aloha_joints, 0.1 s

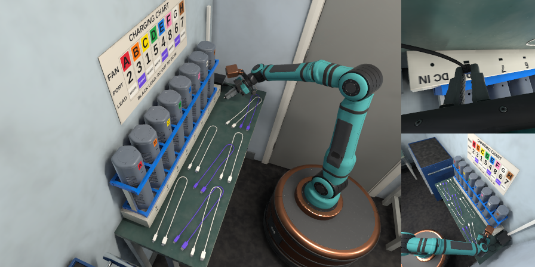R joints 25 7 114 65 56 -106, 749 -136 846, 59 56 -59, -68 73 1, 11. Camera 308 947 1833, 33 -57 -75, -87 -50 0
[0.437, 0.125, 1.987, 1.134, 0.979, -1.845, 0.10]

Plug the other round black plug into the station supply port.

[0.422, 0.072, 2.073, 1.235, 0.732, -1.766, 0.00]
